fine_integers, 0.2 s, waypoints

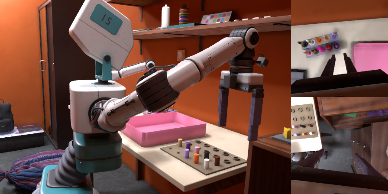R 389 -470 247, 0 0 -100, 0 -100 0, 128. L 524 489 147, 34 12 -93, 32 -95 -1, 35. Base. Camera -87 -1075 463, 30 94 -17, 95 -30 2
38932,-47005,24651,-31414,16,12,12800,52379,48928,14685,-29833,-4927,-5620,3479,0,0,0

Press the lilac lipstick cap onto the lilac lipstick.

38919,-46943,24609,-31411,26,11,12800,49742,34027,13685,-30054,-4449,-5681,3479,-52,5,-4
